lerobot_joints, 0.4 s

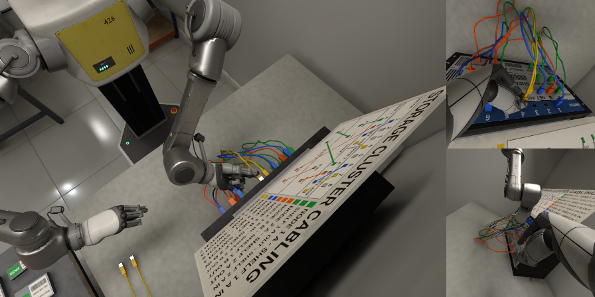R joints 52 80 -52 107 147 -38 -63, 601 -241 237, 13 50 -85, 30 80 52, 8, tips 16 34 134, 17 68 135, 7 47 80, -11 43 71. L joints 110 19 -119 88 78 -81 -37, 737 89 258, 64 77 -6, 0 7 100, 0, tips 17 -40 135, 17 -61 137, 7 -49 68, -11 -47 60. Torso joints 694. Base. Camera 828 -102 941, -29 24 -93, 65 76 -1
{"right_j1.pos": 52.5, "right_j2.pos": 80.4, "right_j3.pos": -52.2, "right_j4.pos": 107.2, "right_j5.pos": 146.6, "right_j6.pos": -37.9, "right_j7.pos": -62.6, "right_grip.pos": 7, "right_thumb_x.pos": 15.8, "right_thumb_y.pos": 33.6, "right_thumb_z.pos": 134.2, "right_index_x.pos": 16.6, "right_index_y.pos": 68.2, "right_index_z.pos": 135.4, "right_middle_x.pos": 6.8, "right_middle_y.pos": 46.9, "right_middle_z.pos": 79.8, "right_ring_x.pos": -10.7, "right_ring_y.pos": 43.5, "right_ring_z.pos": 70.9, "left_j1.pos": 110.5, "left_j2.pos": 18.8, "left_j3.pos": -119.3, "left_j4.pos": 88.1, "left_j5.pos": 77.5, "left_j6.pos": -81.3, "left_j7.pos": -36.5, "left_grip.pos": 0, "left_thumb_x.pos": 16.9, "left_thumb_y.pos": -40.5, "left_thumb_z.pos": 134.5, "left_index_x.pos": 17.0, "left_index_y.pos": -61.5, "left_index_z.pos": 137.1, "left_middle_x.pos": 7.3, "left_middle_y.pos": -49.3, "left_middle_z.pos": 67.9, "left_ring_x.pos": -11.2, "left_ring_y.pos": -47.3, "left_ring_z.pos": 60.4, "t1.pos": 694.4, "forward.pos": 0.0, "left.pos": 0.0, "turn_left.pos": 0.0}

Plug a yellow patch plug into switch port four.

{"right_j1.pos": 52.5, "right_j2.pos": 80.4, "right_j3.pos": -52.2, "right_j4.pos": 107.3, "right_j5.pos": 146.6, "right_j6.pos": -37.9, "right_j7.pos": -62.5, "right_grip.pos": 8, "right_thumb_x.pos": 15.6, "right_thumb_y.pos": 33.7, "right_thumb_z.pos": 134.2, "right_index_x.pos": 17.0, "right_index_y.pos": 68.8, "right_index_z.pos": 135.9, "right_middle_x.pos": 6.7, "right_middle_y.pos": 47.6, "right_middle_z.pos": 79.9, "right_ring_x.pos": -10.7, "right_ring_y.pos": 43.6, "right_ring_z.pos": 70.3, "left_j1.pos": 110.0, "left_j2.pos": 18.8, "left_j3.pos": -119.3, "left_j4.pos": 86.6, "left_j5.pos": 77.5, "left_j6.pos": -80.9, "left_j7.pos": -37.4, "left_grip.pos": 0, "left_thumb_x.pos": 21.8, "left_thumb_y.pos": -76.4, "left_thumb_z.pos": 116.6, "left_index_x.pos": 26.0, "left_index_y.pos": -20.4, "left_index_z.pos": 115.1, "left_middle_x.pos": 7.3, "left_middle_y.pos": -49.2, "left_middle_z.pos": 67.9, "left_ring_x.pos": -11.1, "left_ring_y.pos": -47.2, "left_ring_z.pos": 60.4, "t1.pos": 694.5, "forward.pos": 0.0, "left.pos": 0.0, "turn_left.pos": 0.0}
